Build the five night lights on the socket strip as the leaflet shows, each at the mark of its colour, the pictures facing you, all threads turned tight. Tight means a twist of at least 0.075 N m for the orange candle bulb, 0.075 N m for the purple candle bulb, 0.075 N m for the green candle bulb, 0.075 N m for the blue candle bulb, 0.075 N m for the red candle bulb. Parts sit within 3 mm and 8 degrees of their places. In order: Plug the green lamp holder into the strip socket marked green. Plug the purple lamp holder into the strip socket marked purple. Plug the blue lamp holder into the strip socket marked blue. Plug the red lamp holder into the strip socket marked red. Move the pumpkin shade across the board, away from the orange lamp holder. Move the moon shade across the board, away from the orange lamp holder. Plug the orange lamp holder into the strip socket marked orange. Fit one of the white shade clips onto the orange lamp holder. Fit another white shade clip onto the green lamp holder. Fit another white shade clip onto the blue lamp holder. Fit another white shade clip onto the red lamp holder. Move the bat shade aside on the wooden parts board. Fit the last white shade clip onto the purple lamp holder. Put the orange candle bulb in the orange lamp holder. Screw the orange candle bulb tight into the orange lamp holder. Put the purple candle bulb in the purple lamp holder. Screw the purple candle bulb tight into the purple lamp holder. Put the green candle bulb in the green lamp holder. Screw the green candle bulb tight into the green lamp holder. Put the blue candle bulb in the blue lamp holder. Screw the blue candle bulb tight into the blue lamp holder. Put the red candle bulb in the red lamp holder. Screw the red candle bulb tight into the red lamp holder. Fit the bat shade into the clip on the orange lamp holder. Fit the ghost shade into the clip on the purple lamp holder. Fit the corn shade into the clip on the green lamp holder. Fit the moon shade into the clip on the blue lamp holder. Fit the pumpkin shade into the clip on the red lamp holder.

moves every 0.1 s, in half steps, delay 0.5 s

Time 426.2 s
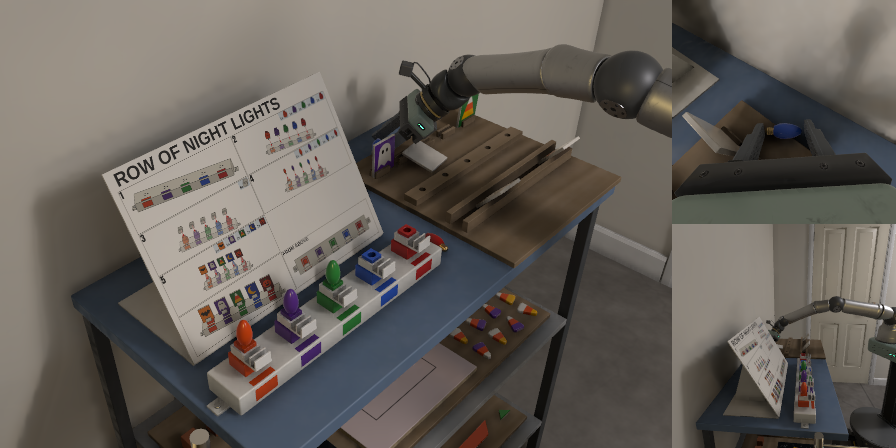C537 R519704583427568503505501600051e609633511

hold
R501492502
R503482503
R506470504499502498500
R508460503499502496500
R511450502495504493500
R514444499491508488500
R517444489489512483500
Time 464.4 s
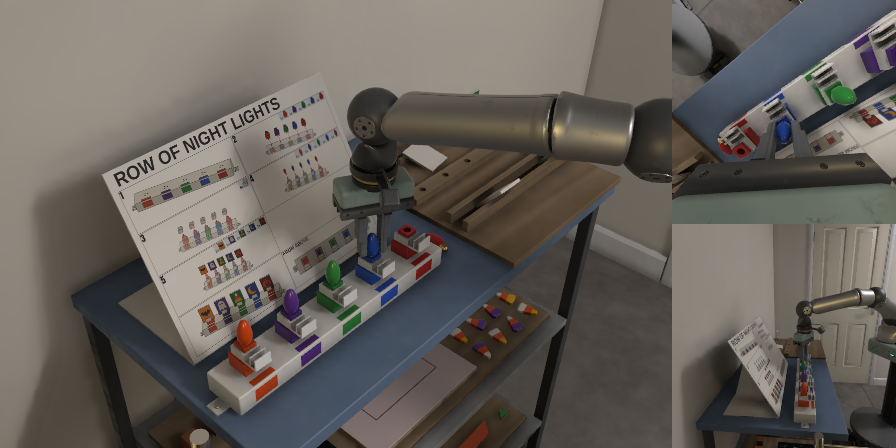C537 R513688481500600499404500471020e597619448

R502496499502614499500
R502496499500612500500e498510490
R501496502500612500500
R501496502500614500500
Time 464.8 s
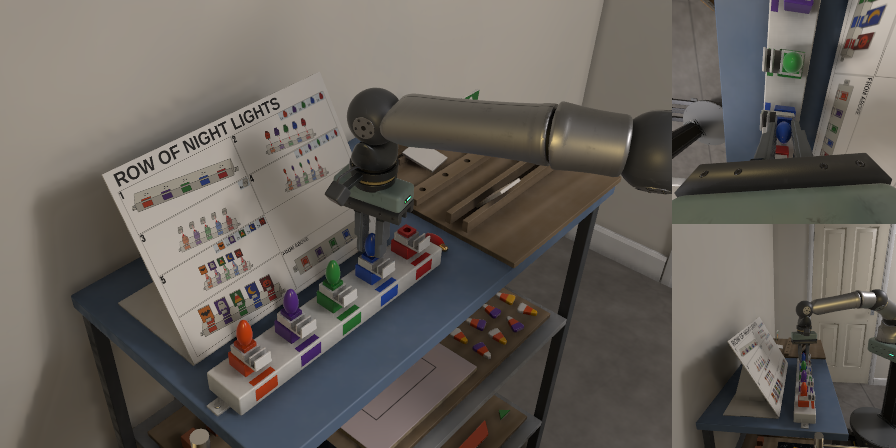C537 R513688481500600499421500562020e596621446

R501496502500614500500e499512492
R500496500500612500500
R500498500502612499500
R500498500502614499500
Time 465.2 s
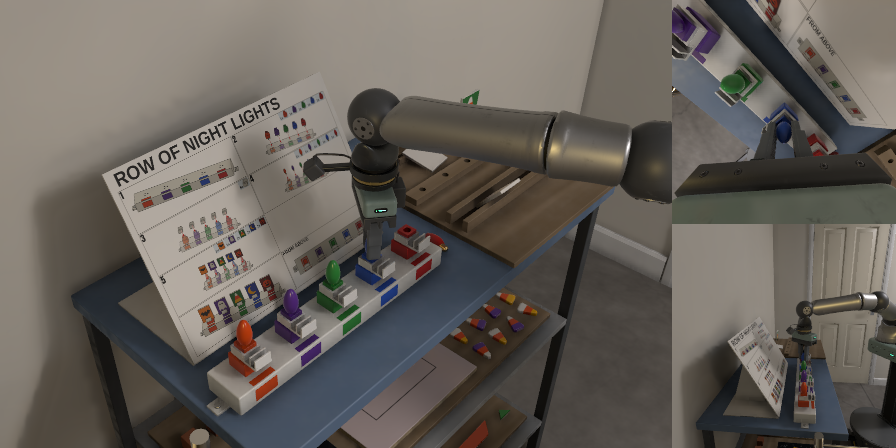C537 R513688481500600500485500599020e596624444

R500498500500614500500e499512492
R502498499500614500500
R502498499500612500500
R500498500500612500500e497510499
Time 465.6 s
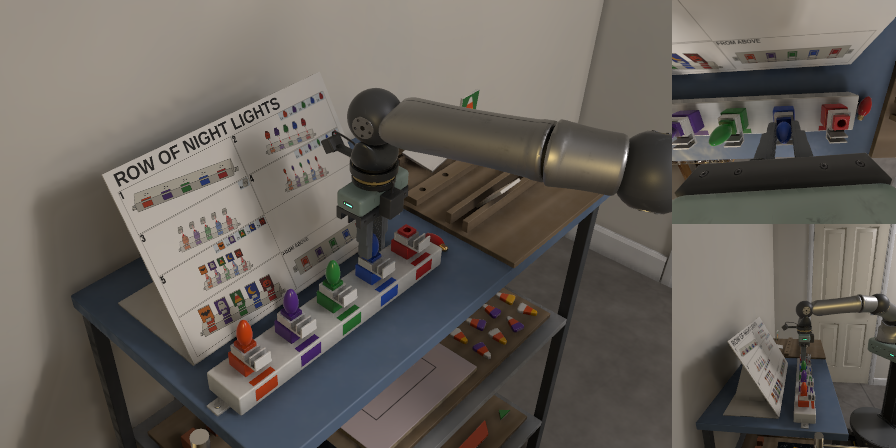C537 R513688481500600499566500575020e595626443

R500498500500610500500
R500498500500600500500
R501498502500576500500e500510496
R501498502500552500500
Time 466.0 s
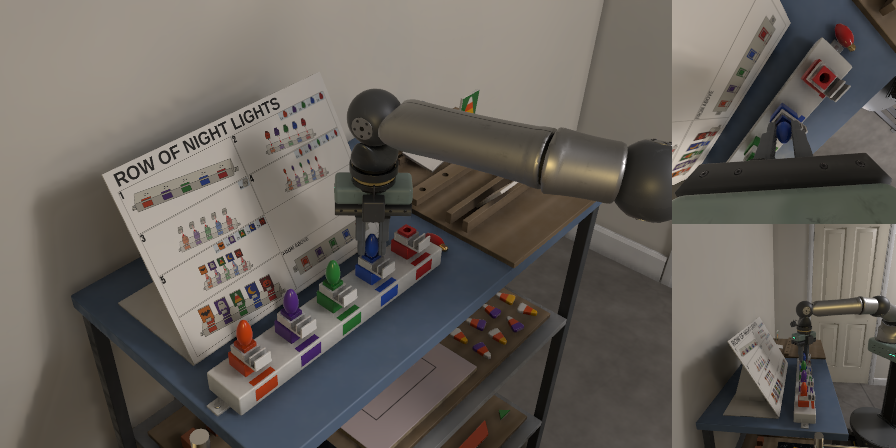C537 R513688481500600500599500487020e594628441

R500498500500528500500
hold
hold
R500500500500500500511
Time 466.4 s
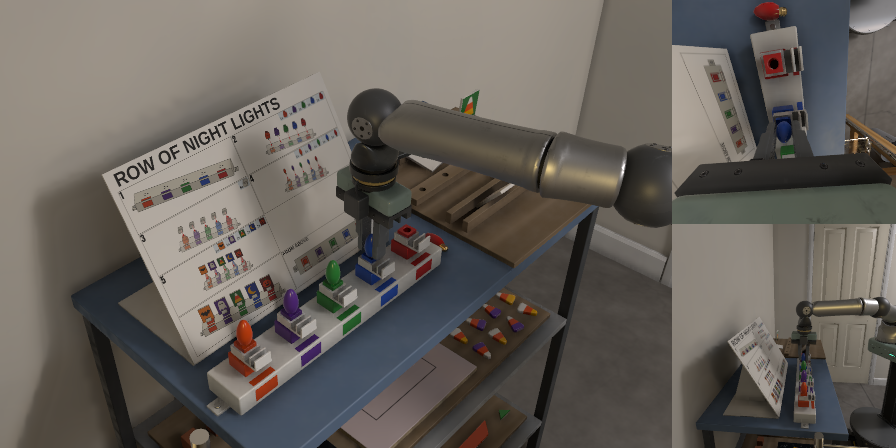C537 R513688481500600500563500422021e594630441

hold
hold
hold
hold
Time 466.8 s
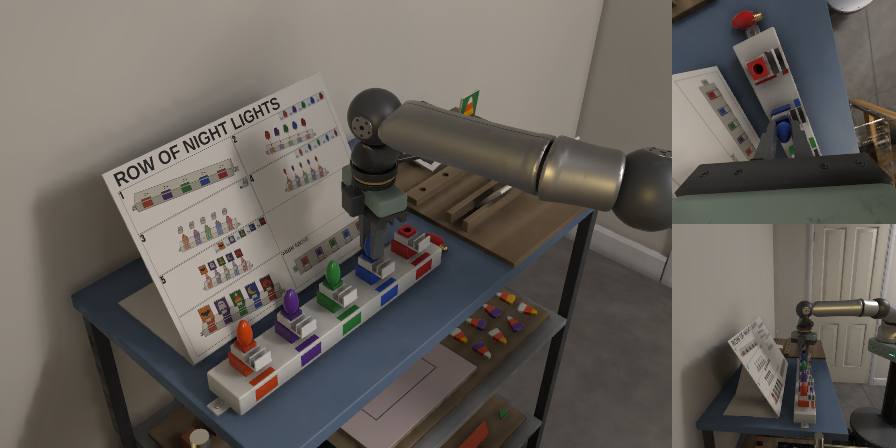C537 R513688481500600500548500412020e594631441

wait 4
R500502500
hold
hold
hold
R500492500
R500484500
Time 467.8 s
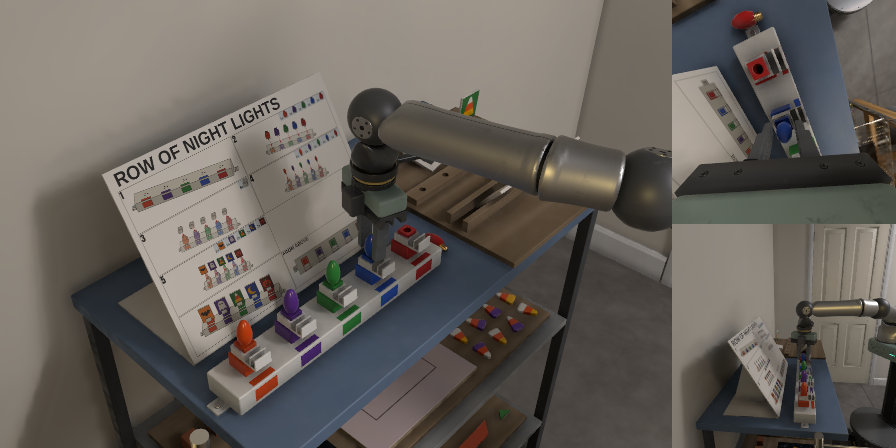C537 R513688482500600500548500412031e594631441

R500472500
R500462500
R503452501500496500500
R504448505500490500500
R508456510496478500500
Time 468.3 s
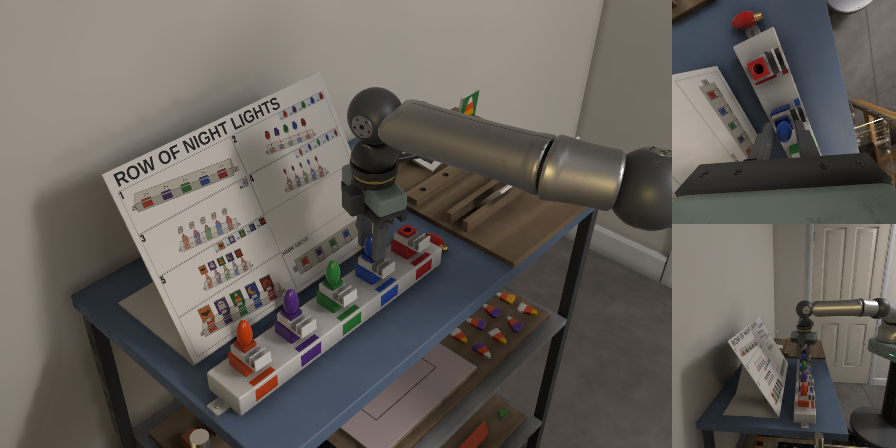C537 R513688481500600500548500412031e594631441

R515468516494468500500
R523486525491456499500
R529500530491446499500e501490513
R532514539489440500500e502496510
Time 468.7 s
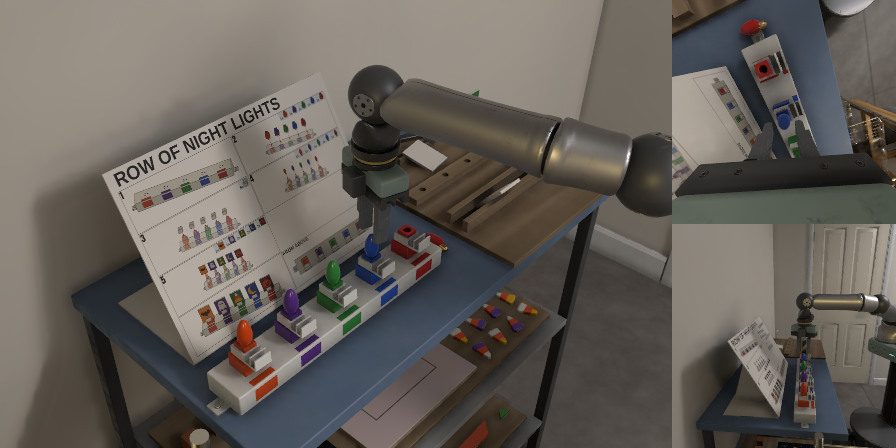C537 R514678482500600500550500414031e595627442

R537520539488440502500e501492513
R539526545488440502500e502492516
R539528545489440504500e499494520
R539532545487440505500e501496523
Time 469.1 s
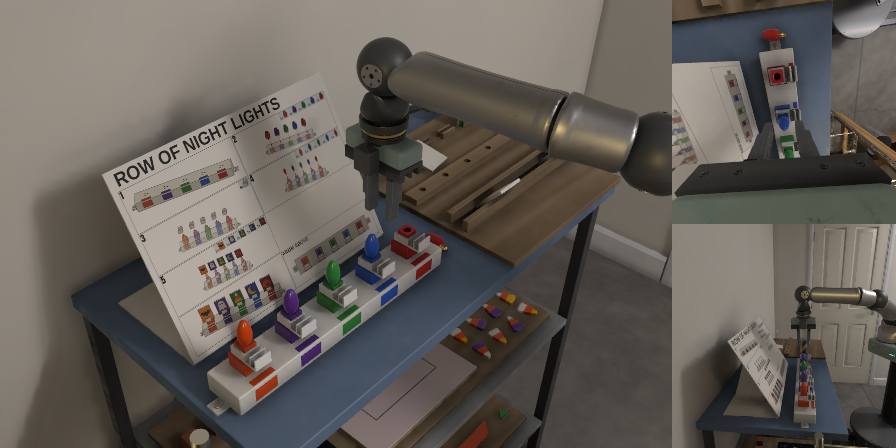C537 R518673486501600494573495431031e596622445

R541534544486440508503e499498526
R541534544486440508500
R537536541487440510500
R534538538487440510500
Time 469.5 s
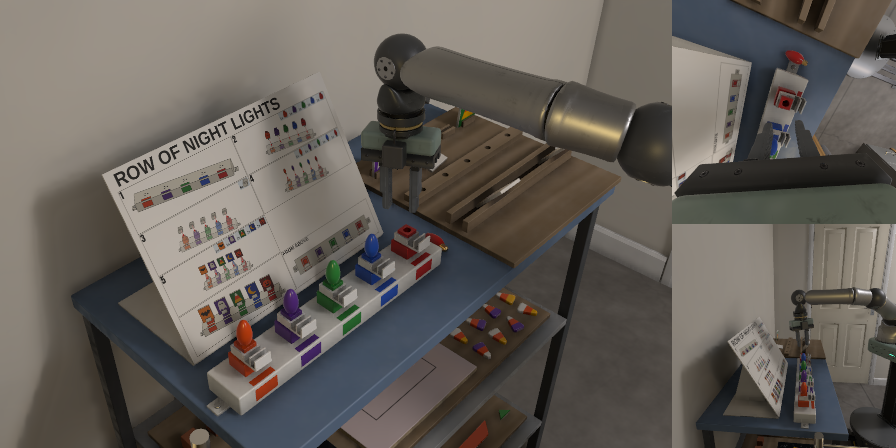C537 R525677494503599488594493466031e596620448

R532540533487442511500
R526540524489450511500e496512523
R520536518490460508500
R513530510491472505500
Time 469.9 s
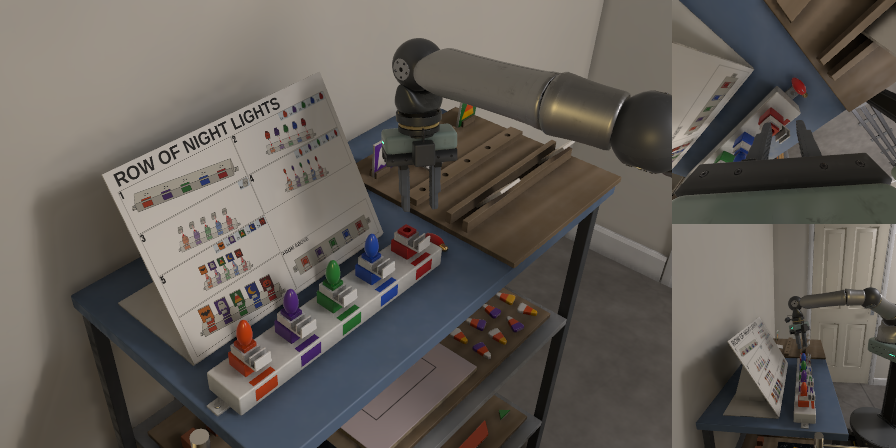C537 R535685505506597478598498518034e596619454

R507520506495482504500
R503510501
hold
hold
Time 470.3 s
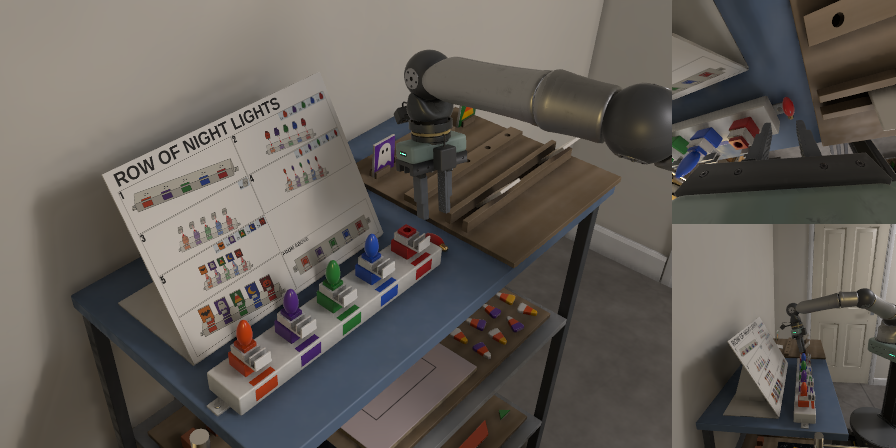C537 R541693511508596473585508552034e596620461

hold
hold
R499506498
R500516496
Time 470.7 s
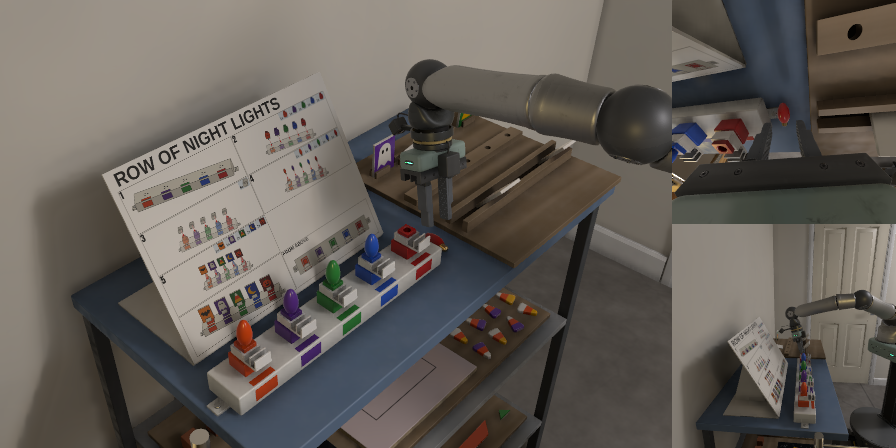C537 R542698513509595470576513564034e595622464

R500526494
R500532494
R500534494
R500530494
R500520496
